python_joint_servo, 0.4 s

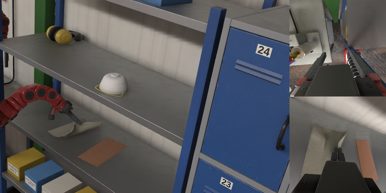R joints 8 12 -22 21 -59 -27 -10, 734 -161 58, 59 -32 -74, -6 -93 35, 2. L joints 68 36 -30 5 18 -40 -1, 622 357 236, 0 0 -100, 0 -100 0, 80. Torso joints 801. Camera -446 -1409 1057, 73 53 -43, 63 -76 13
right.servo_j([0.132, 0.202, -0.388, 0.367, -1.024, -0.473, -0.170])
right.gripper.move(0.002)
left.servo_j([1.186, 0.631, -0.521, 0.091, 0.317, -0.692, -0.010])
left.gripper.move(0.080)
torso.move(0.801)

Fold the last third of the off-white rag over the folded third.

right.servo_j([-0.101, 0.250, -0.302, 0.282, -1.244, -0.484, 0.092])
right.gripper.move(0.000)
